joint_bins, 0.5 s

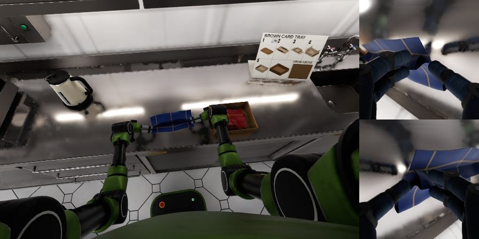R joints 5 6 77 4 -56 -110, 572 -170 32, 22 63 -74, -46 74 50, 22, tips 0 -20 145, 12 19 147, -12 19 147. L joints -1 2 80 6 -50 -110, 555 110 31, 21 -68 -71, 57 67 -48, 22, tips 0 20 145, 12 -19 147, -12 -19 147. Torso joints 840. Base. Camera 99 -10 928, 48 -7 -88, -15 -99 0

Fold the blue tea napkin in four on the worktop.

122 127 127 125 130 136 44 128 128 128 128 128 128 128 128 128 120 128 127 123 130 138 45 128 128 128 128 128 128 128 128 128 128 128 128 128
